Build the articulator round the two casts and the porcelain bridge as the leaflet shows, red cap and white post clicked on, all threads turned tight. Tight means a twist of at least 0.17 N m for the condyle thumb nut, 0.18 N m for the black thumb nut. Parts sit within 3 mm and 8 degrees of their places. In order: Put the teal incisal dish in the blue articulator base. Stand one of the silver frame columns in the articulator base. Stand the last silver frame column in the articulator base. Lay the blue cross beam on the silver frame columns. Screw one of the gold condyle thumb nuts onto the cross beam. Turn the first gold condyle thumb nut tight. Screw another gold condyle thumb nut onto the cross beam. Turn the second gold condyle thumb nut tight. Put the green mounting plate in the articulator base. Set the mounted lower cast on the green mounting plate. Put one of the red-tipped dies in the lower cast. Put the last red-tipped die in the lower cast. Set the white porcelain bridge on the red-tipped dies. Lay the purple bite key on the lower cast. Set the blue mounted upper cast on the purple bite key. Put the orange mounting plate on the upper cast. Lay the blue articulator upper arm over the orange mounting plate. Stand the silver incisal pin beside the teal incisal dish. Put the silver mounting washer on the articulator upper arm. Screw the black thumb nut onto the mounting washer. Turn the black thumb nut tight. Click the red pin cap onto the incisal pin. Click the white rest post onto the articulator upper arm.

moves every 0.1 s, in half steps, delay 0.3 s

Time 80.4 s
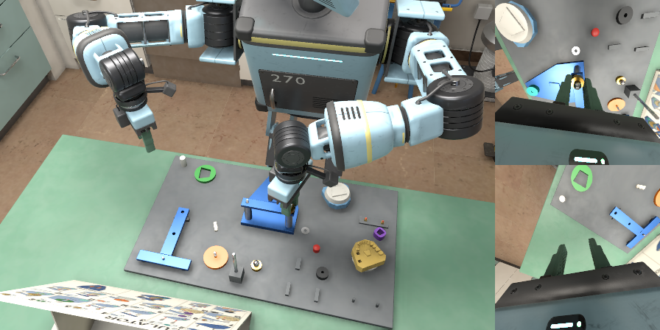C550 R431691427499600499552499415042e392657491 L515711391501600499436500423022e590644400

L497502503502622501500
L497502503503618499500e499514497
L499502504503618499500
L499502504503616499500
L499502504500588500500
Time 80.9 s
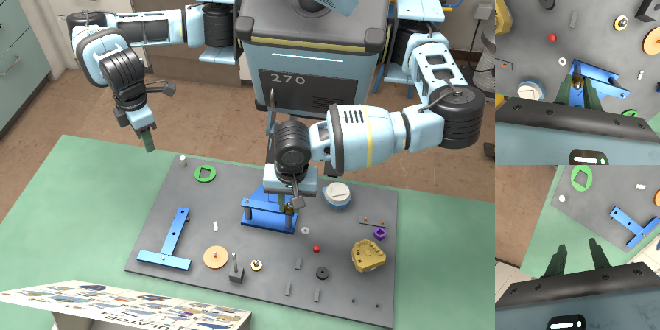C550 R431691427499600499552499415042e392657491 L515711391500600499403500523022e591649399

L499502504500558500513
L499502504500528500500
hold
hold
L500500500500490500500
